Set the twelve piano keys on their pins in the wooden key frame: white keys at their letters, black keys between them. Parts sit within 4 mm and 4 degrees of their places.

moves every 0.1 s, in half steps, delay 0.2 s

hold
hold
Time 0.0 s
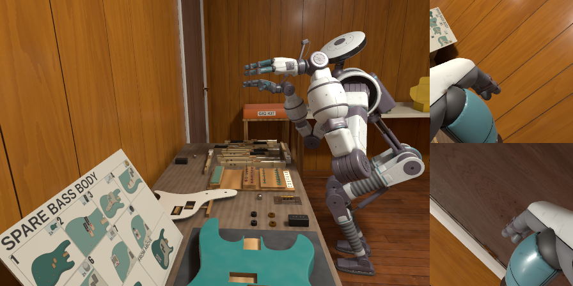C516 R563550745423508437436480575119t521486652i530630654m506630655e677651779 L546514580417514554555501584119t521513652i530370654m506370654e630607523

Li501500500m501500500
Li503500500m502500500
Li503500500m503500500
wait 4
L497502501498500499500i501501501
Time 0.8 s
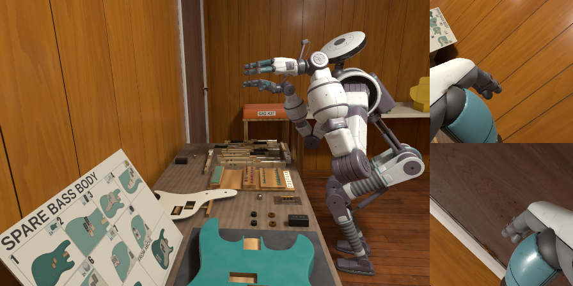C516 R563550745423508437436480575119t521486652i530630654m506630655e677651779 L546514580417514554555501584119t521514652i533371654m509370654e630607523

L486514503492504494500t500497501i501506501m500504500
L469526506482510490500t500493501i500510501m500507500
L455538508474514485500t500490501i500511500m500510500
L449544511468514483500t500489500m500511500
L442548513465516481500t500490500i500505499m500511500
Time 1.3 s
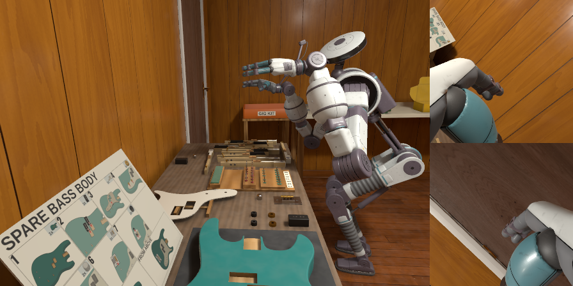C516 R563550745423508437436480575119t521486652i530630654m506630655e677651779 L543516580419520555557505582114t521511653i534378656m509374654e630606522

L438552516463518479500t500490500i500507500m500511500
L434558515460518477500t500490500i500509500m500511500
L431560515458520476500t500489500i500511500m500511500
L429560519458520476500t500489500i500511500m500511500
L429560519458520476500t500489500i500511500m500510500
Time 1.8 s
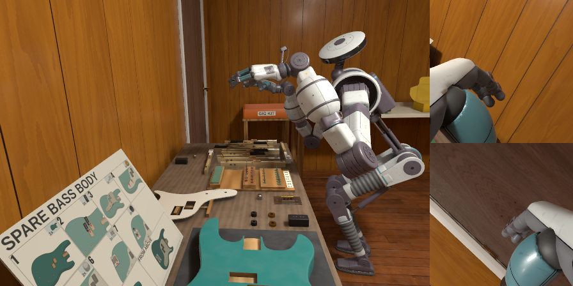C516 R563550745423508437436480575119t521486652i530630654m506630655e677651779 L528531584434551555571517569082t522494653i533391655m509391654e632597517

L431560518458518476500t500490500i500511500m500511500
L434556518460518477500t500491500i500511500m500511500
L439552518463518479500t500491500i500511500m500511500
L443548519466516482500t500491500i500511500m500511500
L451542515471514485500t500490500i500506500m500510500
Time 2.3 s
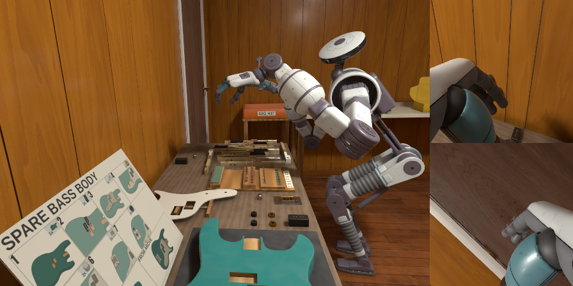C516 R563550745423508437436480575119t521486652i530630654m506630655e677651779 L511548588457581540585522547049t521478653i533408655m509409655e627574512

L460534512476510488500t500490500i500506500m500505500
L475520507487506494500t500500499i500503500
Lt500496499i500507499m500504499
Lt500499500i500502500m500502500
Lt500497501
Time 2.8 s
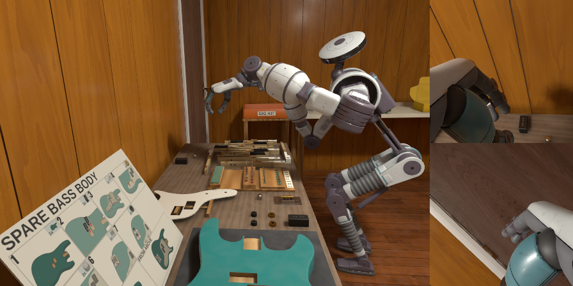C516 R563550745423508437436480575119t521486652i530630654m506630655e677651779 L501558591472593524593520532025t521466653i533421655m509421655e621552513

L500500500t500497500i500499500
Lt500496499i500502499m500502499
Lt500498500i500500499m500499500 B496501496
Li500499500m500499500 B485506483
B469512467
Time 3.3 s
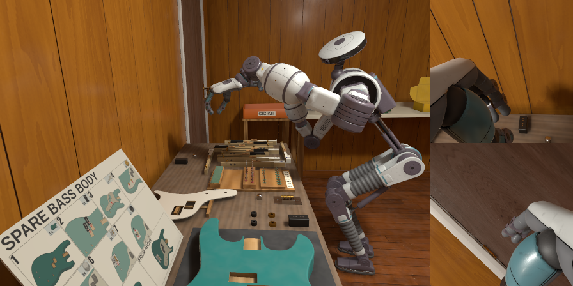C516 R563550745423508437436480575119t521486652i530630654m506630655e678651779 L501558591472593524592520533017t522461653i533424654m509424654e621552513

B457517453
B453519449
B457517453
B468512466
L493506503498500499500 B485506483
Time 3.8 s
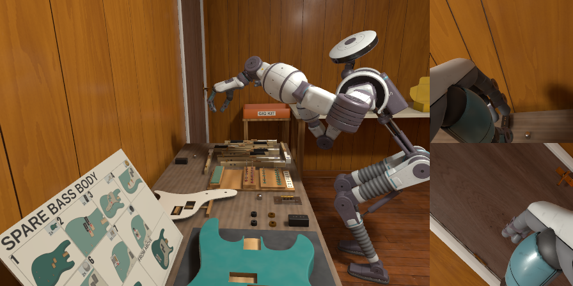C516 R587549750416508446446480581119t521486652i530630654m506630655e703651771 L506558605475593527596520521019t522461653i533422654m509422654e616552513

hold
hold
hold
hold
hold
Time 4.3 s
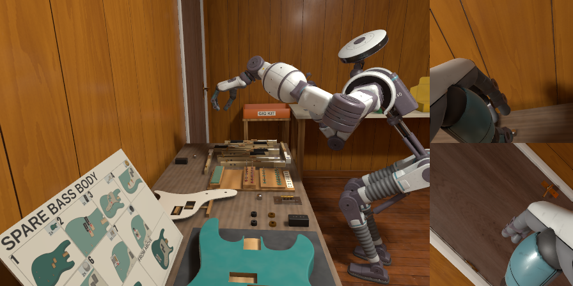C516 R598550753413508452451480585119t521486652i530630654m506630655e716651766 L509559612477593528597520515019t522461653i533422654m509422654e614552514

hold
hold
hold
L498504499498500499500
L491514496492504497500
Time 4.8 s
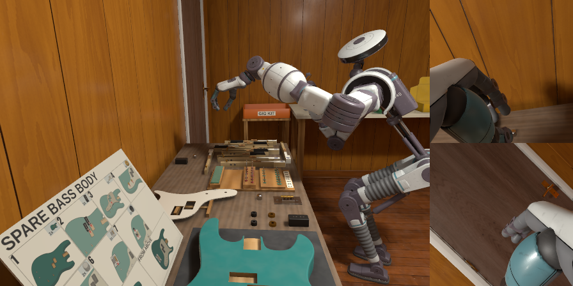C516 R598550753413508452451480585119t521486652i530630654m506630655e716651766 L509558612477593528597520515019t522461653i533422654m509422654e613552514

L478530490483508493500
L466546482472510491500
L458558466466512489500e491438513
L453562448463514487500e493426514
L452556428460514487500e493426517
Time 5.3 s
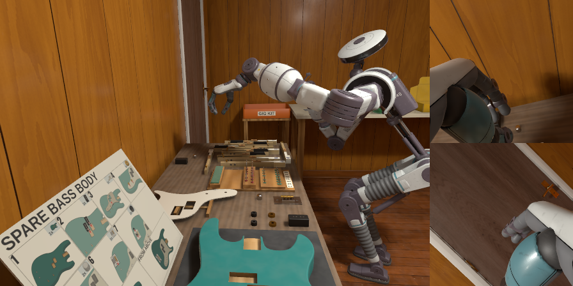C516 R598550752413508452451480585119t521486652i530630654m506630655e716651766 L504566609483597515598516507019t522461653i533422654m509422654e611543516

L456550416459512486500e494426520
L460540407462510488500e500430517
L468524410468506490500e504436515
L477514421474504492500e504452512
L485506444482502495500e503464509
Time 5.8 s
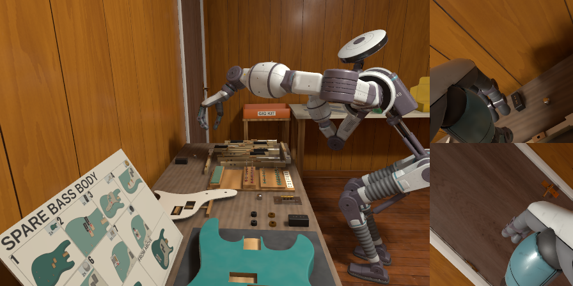C516 R598550752413508452451480585119t521486652i530630654m506630655e716651766 L494578590494599486600505493019t522461653i533422654m509422654e610527519

L493502471
L497498491497500501500
hold
hold
hold
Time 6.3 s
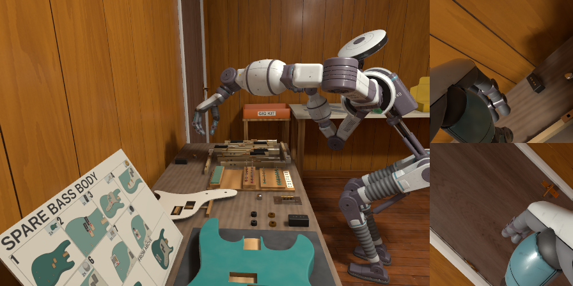C516 R598550752413508452451480585119t521486652i530630654m506630655e716651766 L491580577498596473600500491019t522461653i533422654m509422654e611520521

L502524501
L502550501
L500572500
L498572499
L500564500
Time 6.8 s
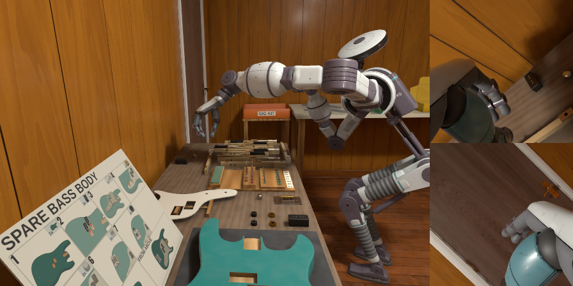C516 R598550753413508452451480585119t521486652i530630654m506630655e716651766 L491587577497596473600500491019t522461653i533422654m509422654e610523521

L502552501
L502530501497502501500
hold
L499500502500500500500
L500498500
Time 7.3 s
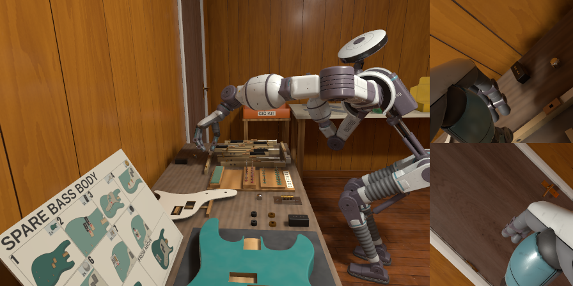C516 R598550752413508452451480585119t521486652i530630654m506630655e716651766 L491599577497596472600500491019t522461653i533422654m509422654e609527521

L500502500
L496514502
L494530505
L494548505
L495558504
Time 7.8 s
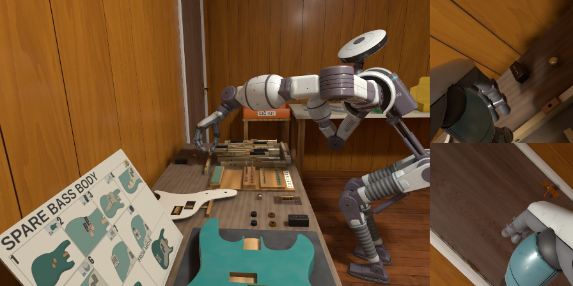C516 R598550752413508452451480585119t521486652i530630654m506630655e716651766 L491600578497596472600500491019t522461653i533422654m509422654e609527521

L497552501
L500538500
L500526500
L502520501
L500512500
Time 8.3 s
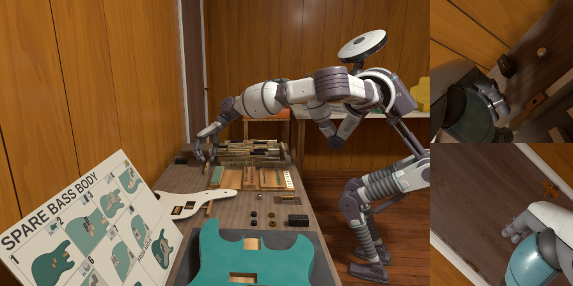C516 R598550752413508452451480585119t521486652i530630654m506630655e716651766 L490612578498596472600500491019t522461653i533422654m509422654e606528523

hold
hold
hold
L500502500
L500506500
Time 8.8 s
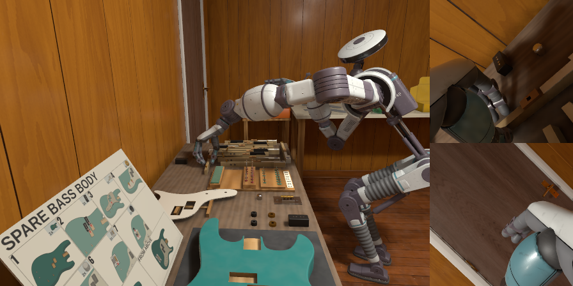C516 R598550752413508452451480585119t521486652i530630654m506630655e716651766 L490615578498596472600500491019t522461653i533422654m509422654e605528523

L500508500
L500508500
L500508500
L500510500
L500500500
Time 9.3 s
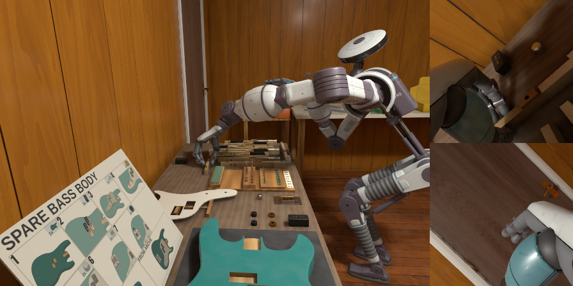C516 R598550752413508452451480585119t521486652i530630654m506630655e716651766 L490616578497596472600500491019t522461653i533422654m509422654e605529524

hold
hold
hold
hold
hold
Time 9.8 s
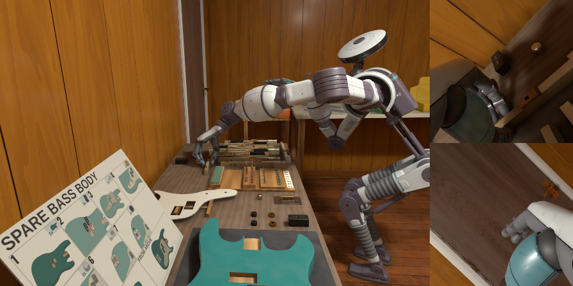C516 R598550752413508452451480585119t521486652i530630654m506630655e716651766 L490616578497596472600500491019t522461653i533422654m509422654e605529524

L500500500
L501498498
hold
L500498500
hold
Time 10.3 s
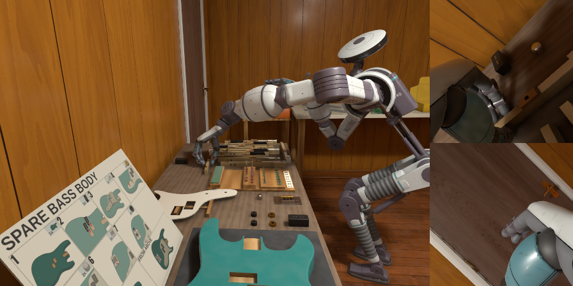C516 R598550752413508452451480585119t521486652i530630654m506630655e716651766 L490616578498596472600500491019t522461653i533422654m509422654e605529524

hold
Lt500497500i500503500m500503500
Lt500495500i500504500m500505500
Li500504500
Lt499500500i500504500m500505500
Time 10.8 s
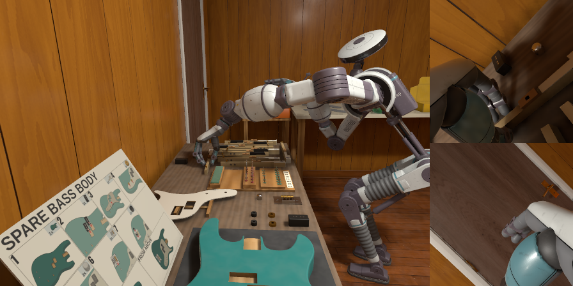C516 R598550752413508452451480585119t521486652i530630654m506630655e716651766 L490616578498596472600500491018t522461653i533423654m509423654e605529524

Li500504500m500505500
Li500505500m500499500
Li500505500m500498500
Lt500498500i500500499m500501500
Lt501491498i499502499m500505499
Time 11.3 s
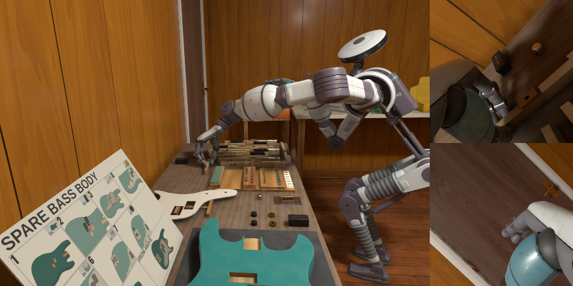C516 R598550752413508452451480585119t521486652i530630654m506630655e716651766 L490616578498596472600500491010t521460654i534429655m509429655e605529524

Lt502485496i499504498m500508497
Lt502482494i499508497m500508496
Lt502484495m499508496
L500482500m499509496
L500452500t501484495
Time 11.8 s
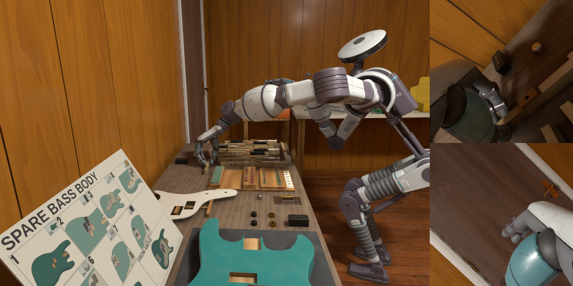C516 R598550752413508452451480585119t521486652i530630654m506630655e716651766 L490616578498596472600500491007t521457653i534430654m509430654e605529523

L502416497500502500500e520518478
L510392490500506500500e529546464
L515400481500514500500e530582460
L516432480500524500500e529624462
L516462480501530498500e519650476
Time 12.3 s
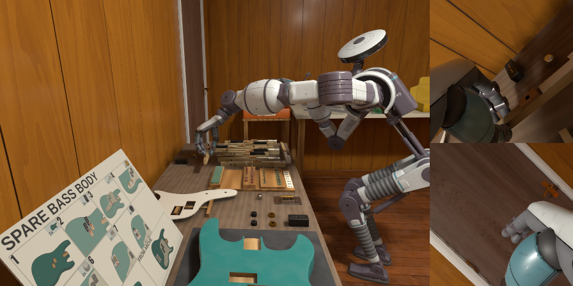C516 R598550753413508451451480585119t521486652i530630654m506630655e716651766 L491598577496596472599500488007t521457653i534430654m509430654e611537517

L516474480501530498500e518638488
L520472478498532499500
L532474468491544503500
L541480455485558507500
L547492443488568506500
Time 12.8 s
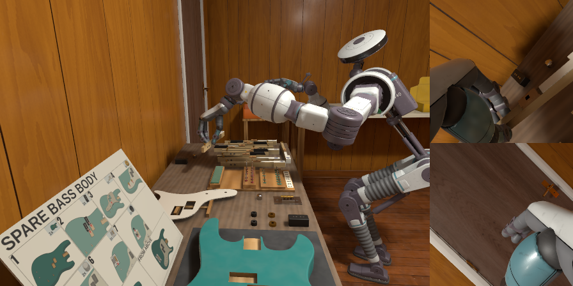C516 R598550752413508451451480585119t521486652i530630654m506630655e716651766 L494589573489596475594501465007t521457653i534430654m509430654e614566514

L547498440495574504500
L547500440500576500500
L547502440501576498500
L546500437503574495500e510498492
L546502434504574491500e505472486
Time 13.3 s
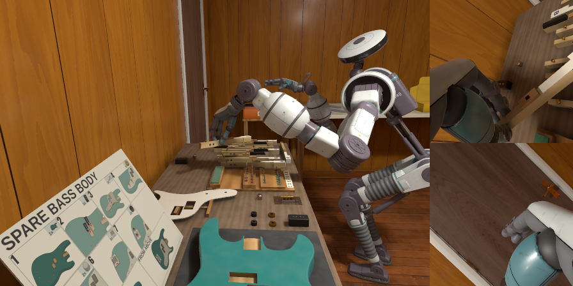C516 R598550752413508451451480585119t521486652i530630654m506630655e716651766 L506585558468593483553503415007t522457653i534430654m509430654e624595516

L547506433504570488500e495460487
L546516434502564487500
L536532447500548490500
L524544465498528492500e507490493
L513538485499512494500e510496492
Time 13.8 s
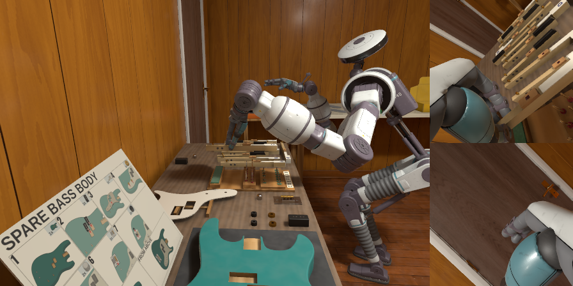C516 R598550752413508451451480585119t521486652i530630654m506630655e716651766 L517587544469595504499504400007t522457653i534430654m509430654e624590514

L505516493
L501502498
L500498500498500499500
hold
Le505488493
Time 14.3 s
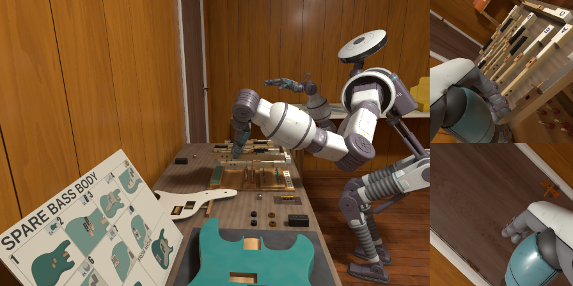C516 R598550752413508452451480585119t521486652i530630654m506630655e716651766 L520594539472596508486504401007t521457653i534430654m509430654e625589513

Le512478486
Le514472483
Le514472483
L499500502e513472485
L499500502e512474486
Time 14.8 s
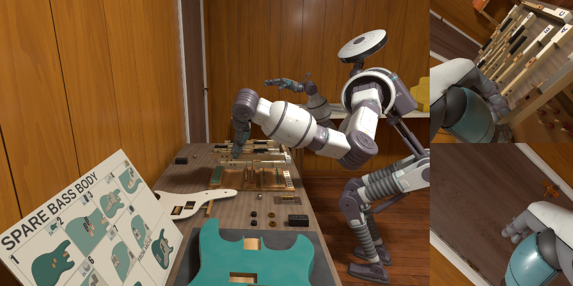C516 R598550752413508451451480585119t521486652i530630654m506630655e716651766 L520594539472596507486503401007t521457653i534430654m509430654e627586511

Le511476488
L502500501e509472487
Le511474488
Le510476490
L499500502e508478491
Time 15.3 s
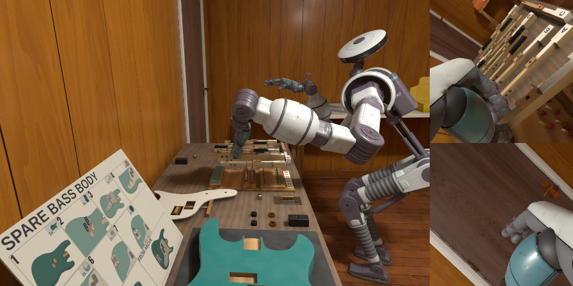C516 R598550752413508451451480585119t521486652i530630654m506630655e716651766 L520594539473596507486504401007t521457653i534430654m509430654e630579507

Le506474492
Le508474491
hold
Le505478493
Le507476493
